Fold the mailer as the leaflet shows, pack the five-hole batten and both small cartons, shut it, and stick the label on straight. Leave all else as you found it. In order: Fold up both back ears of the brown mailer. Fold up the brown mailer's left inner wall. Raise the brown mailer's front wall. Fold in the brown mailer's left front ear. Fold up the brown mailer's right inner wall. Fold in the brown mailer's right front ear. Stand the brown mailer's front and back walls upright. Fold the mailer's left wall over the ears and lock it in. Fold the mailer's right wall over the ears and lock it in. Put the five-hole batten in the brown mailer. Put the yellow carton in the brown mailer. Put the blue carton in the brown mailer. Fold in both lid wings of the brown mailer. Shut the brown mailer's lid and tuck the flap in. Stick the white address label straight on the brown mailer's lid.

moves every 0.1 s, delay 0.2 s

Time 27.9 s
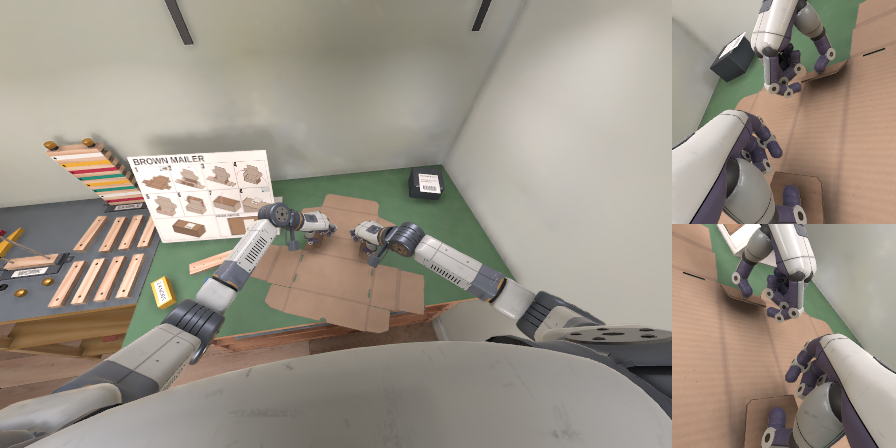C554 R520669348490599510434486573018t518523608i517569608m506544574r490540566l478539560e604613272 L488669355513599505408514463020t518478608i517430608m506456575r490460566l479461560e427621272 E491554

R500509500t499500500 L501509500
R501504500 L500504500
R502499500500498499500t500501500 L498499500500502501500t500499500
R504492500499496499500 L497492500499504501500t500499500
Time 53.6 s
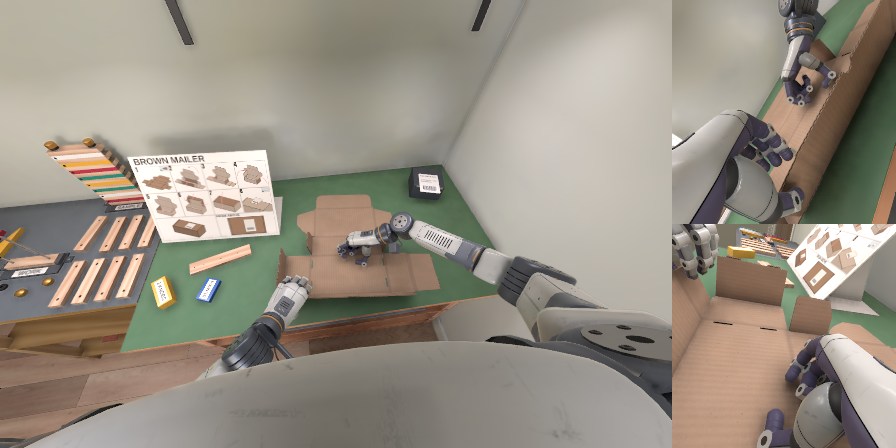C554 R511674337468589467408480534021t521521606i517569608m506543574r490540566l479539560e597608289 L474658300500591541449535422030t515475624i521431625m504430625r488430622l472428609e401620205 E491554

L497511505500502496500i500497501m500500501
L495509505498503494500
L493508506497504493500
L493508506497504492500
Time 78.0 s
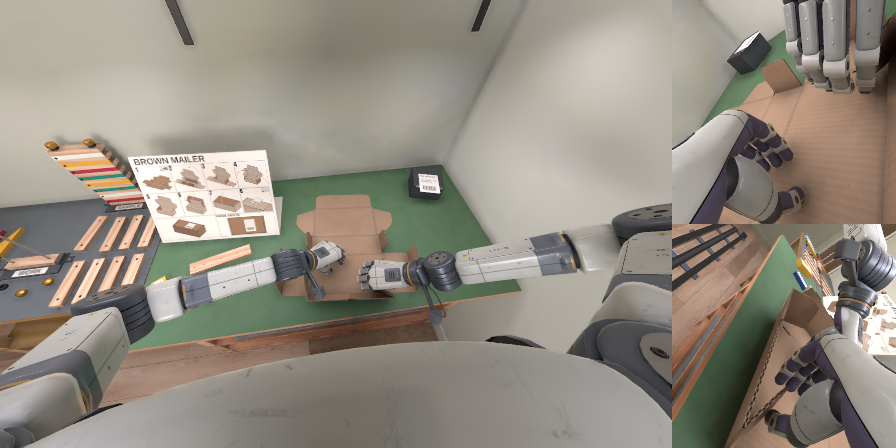C554 R527662312481594527402482494028t515526624i521569626m504569625r488570622l472572609e622568293 L498670330516598513425521438030t515475624i521431625m504430626r488430622l472428609e400606276 E491554

R513473493495501500500t500499500
R507482495496501500500
R503490497
R502493498498500500500
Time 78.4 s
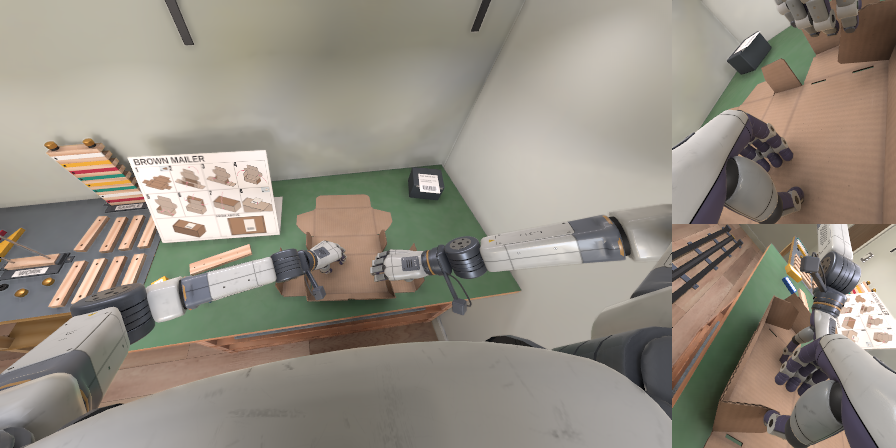C554 R535650312480596521402480496029t515525624i521569626m504569625r488570622l472572609e627553289 L498670330516598513425521438030t515475624i521431625m504430626r488430622l472428609e400606276 E491554

R502495499498500500500e504498492
hold
Lt500507502
hold
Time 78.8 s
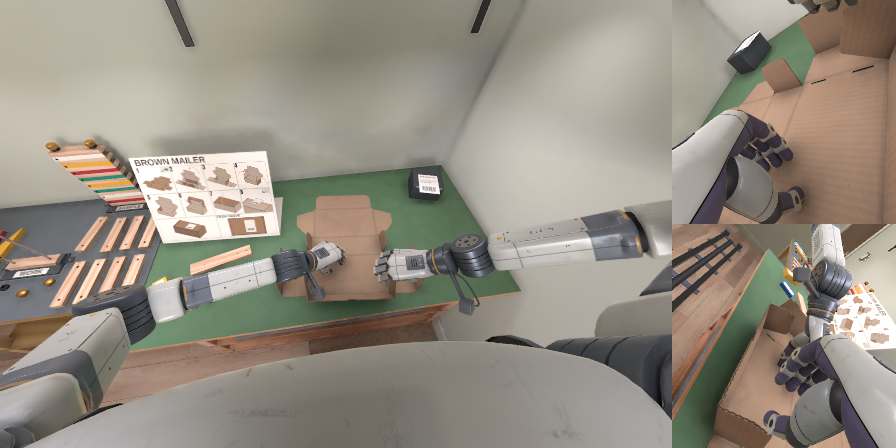C554 R536647310479596519402480497030t515525624i521569626m504569625r488570622l472572609e627550288 L498671330516598513425521438030t515476624i521431625m504430626r488430622l472428609e400607276 E491554

hold
L498504500
L498496500t500508501
L498483500
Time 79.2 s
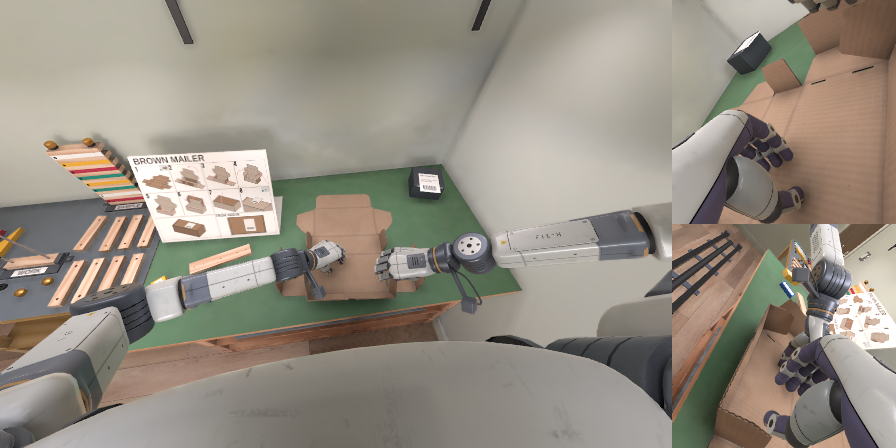C554 R536646310480596518402480498030t515525624i521569626m504569625r488570622l472572609e628550287 L498669330516598513425521438029t515475625i521431625m504430626r488430622l472428609e399606276 E491554

R500500503 L499470500501499499500t500504500
R500501510497500499500 L501466497500497499500t500496499
R501503521493499497500 L502472494499495500500t500494499e497495500
R501504535489499496500e484497527 L504480492499493501500
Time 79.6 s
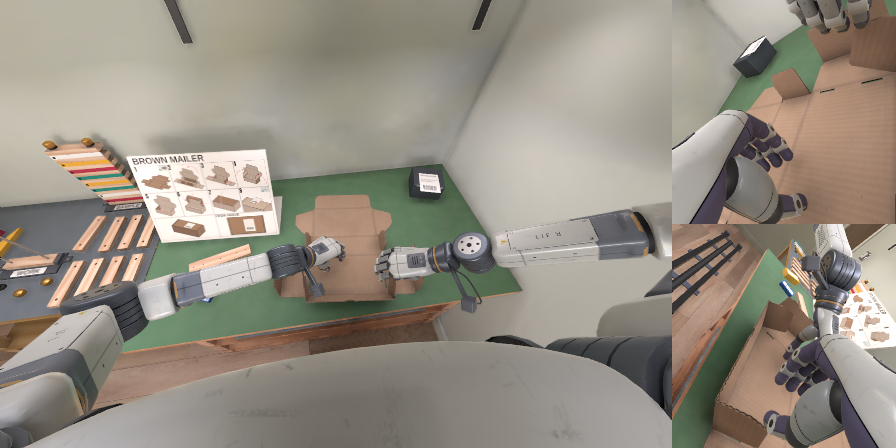C554 R536646310480596517402480498030t515525624i521569626m504569625r488570622l472572609e628550286 L498661330516598514425521437037t515482626i521431625m504430626r488430622l472428609e397604276 E491554

R502505545487498495500e480502528 L504487491499491501500e502503497
R502506550485498494500e478508529 L505491488498490501500e508513492
R502505551485498494500e474513530 L505491488498489501500t500499500
R502506549485499494500e473515529 L505491487498490502500
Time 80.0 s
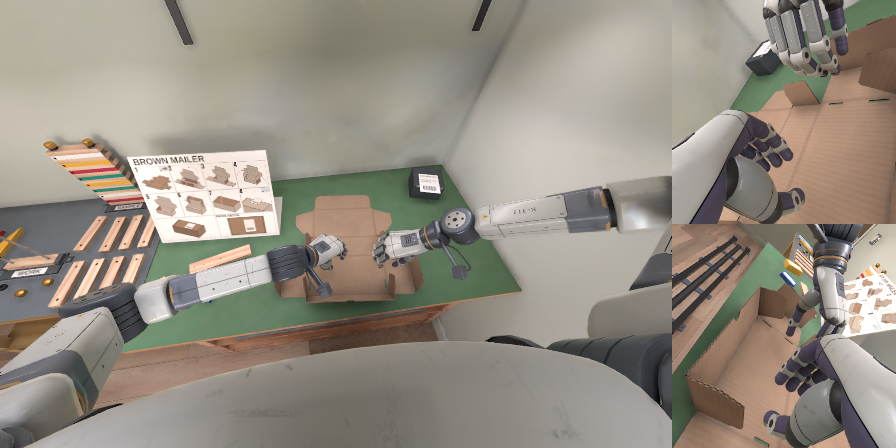C554 R537648323485599502401485498030t515524624i521569626m504569625r488570622l472572609e623550295 L499654326514598514432519429031t515477625i521431625m504430626r488430622l472428609e397605275 E491554

R503506550485499494500e467517532 L505490488499490502500
R503507550485498493500e461516533 L505491488499490502500
R502505550485498494500 L505491488499489501500
R501506545487498494500 L506493484500488501500
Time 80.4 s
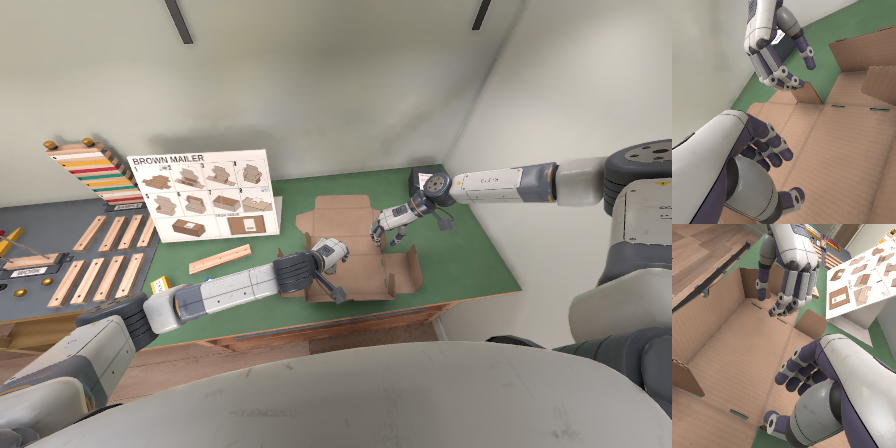C554 R539650344494598479400494498030t515524624i521569626m504569625r488570622l472572609e608556310 L501650321509599513444516419031t515476625i521431625m504430626r488430622l472428609e402611272 E491554

R502505536489499495500 L506497478503487501500
R501503525493499497500 L507500469507485501500
R501501513 L507504462511482500500e523529466
R501501504499500499500 L508507457514481500500e526529461
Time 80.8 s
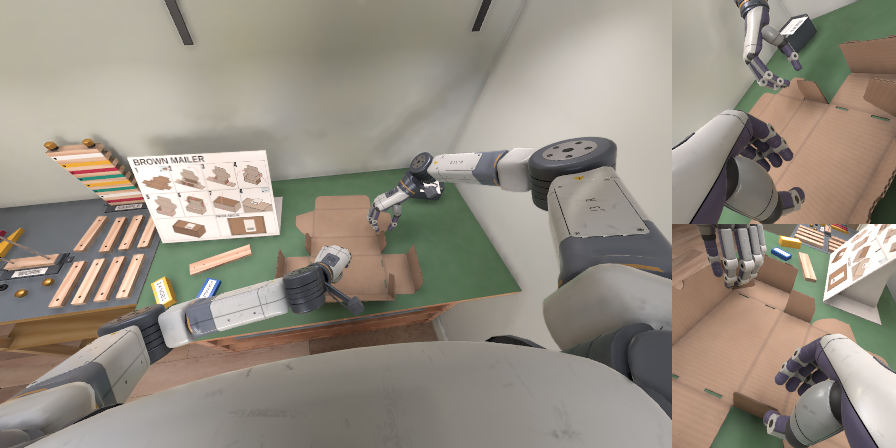C554 R539652358500593464400499497030t515524624i521569626m504569625r488570622l472572609e594562318 L503649314506598516456517412031t515476625i521431625m504430626r488430622l472428609e407616268 E491554

L508507457515481500500e528526461
L507505465512485501500
L504503476509489500500
L502502489
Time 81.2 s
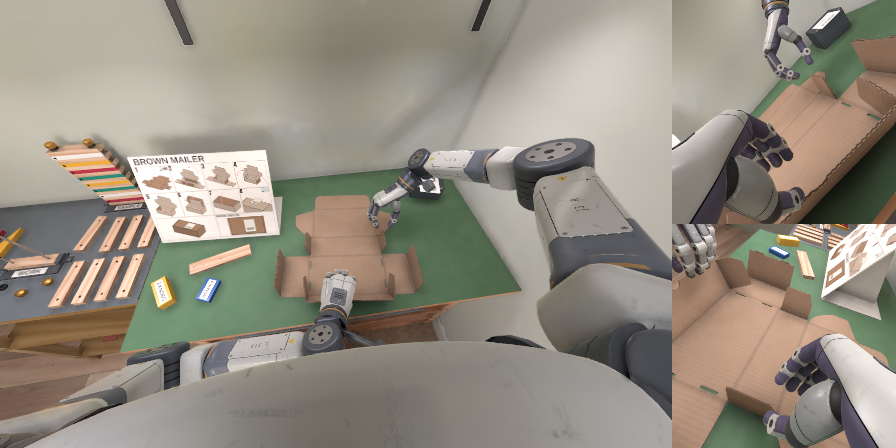C554 R539652360501593462400500497030t515524624i521569626m504569625r488570622l472572609e590564321 L505650299500594534479533408031t515476625i521431625m504430626r488430622l472428609e416626254 E491554

hold
L500500500
L500500500500500501500
hold
hold
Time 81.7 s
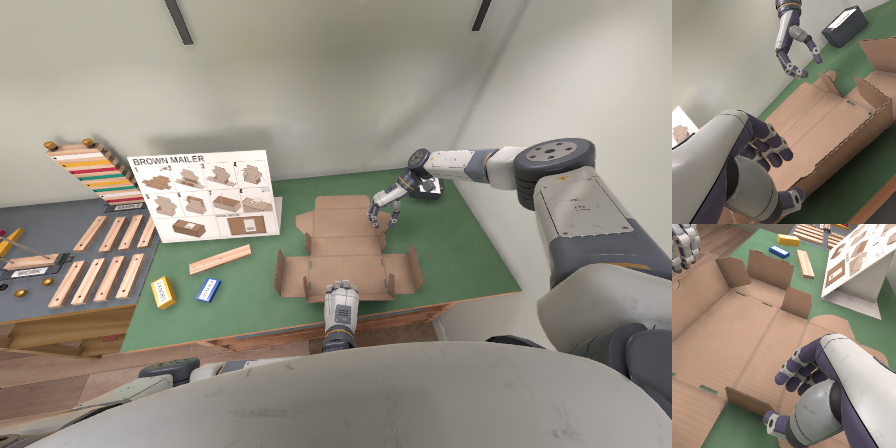C554 R539652360501593462400500497030t515524624i521569626m504569625r488570622l472572609e590564321 L506651295498592539486539409031t515476625i521431625m504430626r488430622l472428609e421629248 E491554

R500503499499500500500 L499503501502500500500
R500507497498500500500 L498506501504500499500
R500513494496500500500 L497511502505501499500
R500517493494500500500 L497514504506501499500
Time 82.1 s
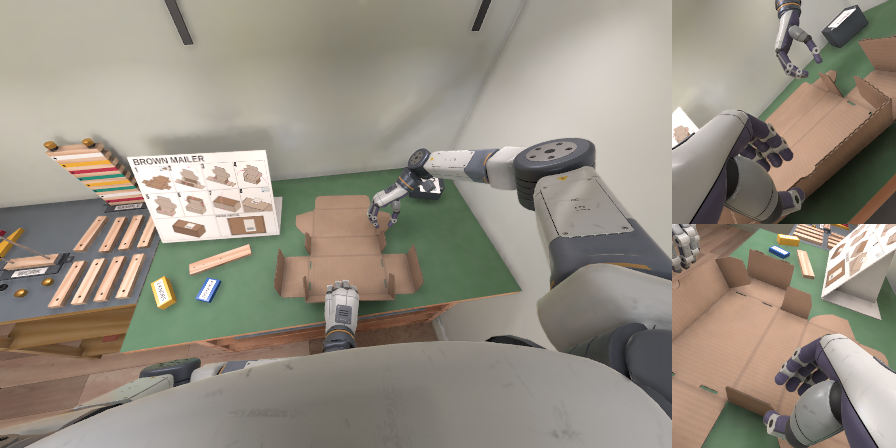C554 R539652360501593462400500497030t515524624i521569626m504569625r488570622l472572609e590564321 L506651295497591540486540409031t515476625i521431625m504430626r488430622l472428609e421629248 E491554

R500520492494500500500 L498516506
R500520492495500500500 L499516507502500500500
R500520492495500499500 L500515508501500500500e499498505
R500518493496500499500 L499514507
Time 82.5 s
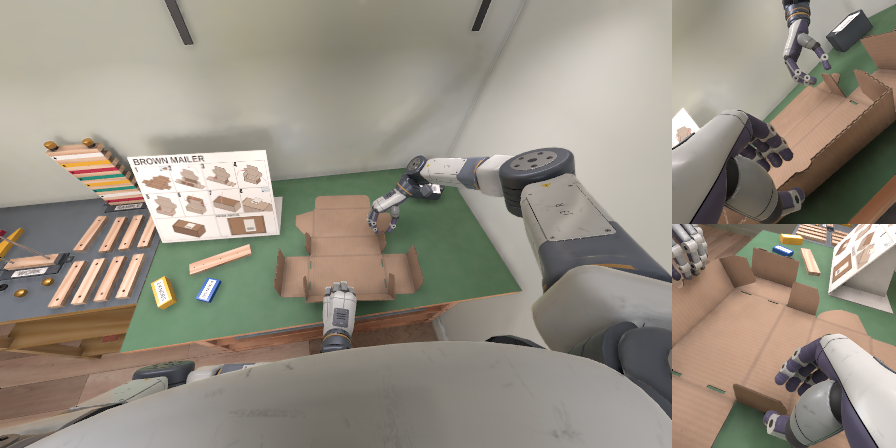C554 R540658357501590456400500497030t515524624i521569626m504569625r488570622l472572609e586570321 L505656297498589547485546412031t515476625i521431625m504430626r488430622l472428609e418629247 E491554

R500514494497500500500 L500511506
R500509496498500500500 L500507504
R500505498 L500503502
hold
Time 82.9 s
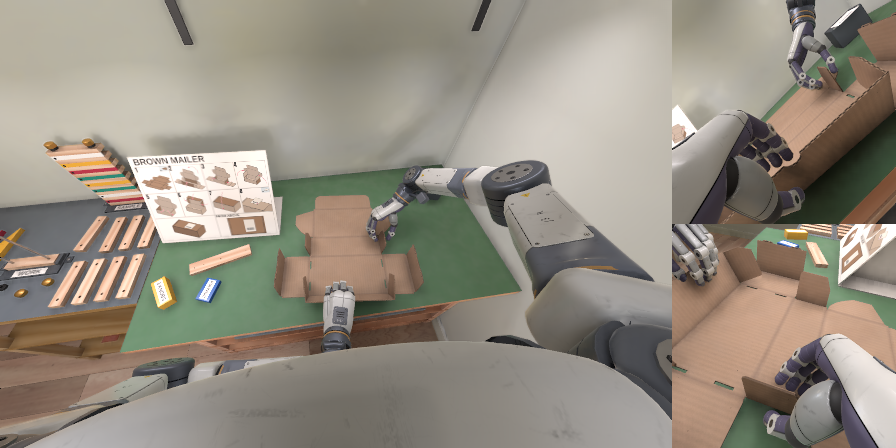C554 R540665354502587451400500497030t515524624i521569626m504569625r488570622l472572609e582576321 L505661299498588547485547413031t515476625i521431625m504430626r488430622l472428609e418629248 E491554

hold
hold
Rt500505500i500494500m500495500r500494500l500495500 Lt500494500i500505500m500506500r500505500l500505500
hold
Ri500494500m500495500r500494499l500495500 Lt500494500i500505500m500506500r500505500l500505500
